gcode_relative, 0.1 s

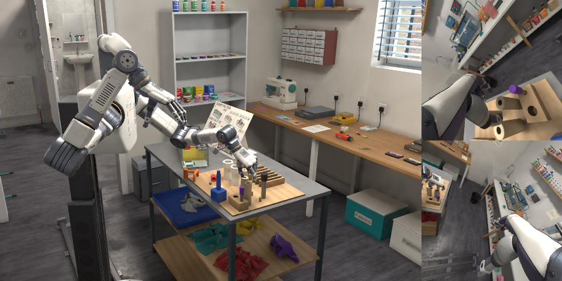R 320 -420 526, 0 0 -100, 100 0 0, 96, tips 15 -12 123, 21 106 124, 4 106 125, -13 107 122, -28 104 102. L 637 -3 146, 19 18 -97, -70 72 0, 36, tips 15 -11 124, 15 -82 126, 6 -43 74, -10 -40 66, -21 -39 60. Base. Camera 468 -1582 869, 0 95 -33, 100 0 -1

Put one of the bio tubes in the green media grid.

T2 G91 G1 X0.0 Y0.1 Z-9.0 A0.0 B0.0 C0.0 S31.6
T2 M100 (thumb) 0.0 -4.9 0.0
T2 M100 (index) -0.4 5.8 0.5
